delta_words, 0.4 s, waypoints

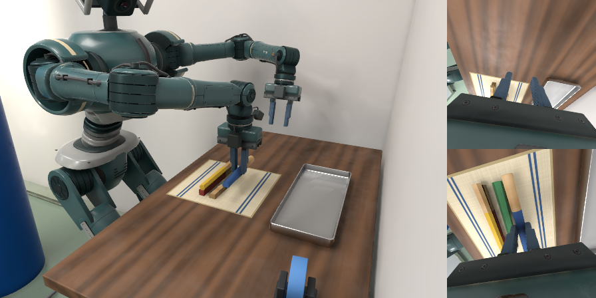R 44 399 796, 0 100 0, 90 -1 -44, 17. L 182 337 1013, -11 97 -23, 90 -1 -44, 40. Base. Camera 460, 0 39 92, 100 0 0

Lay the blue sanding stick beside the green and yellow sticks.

R down 2 away 2 tipaway 0 close 17 L near 1 B500500500
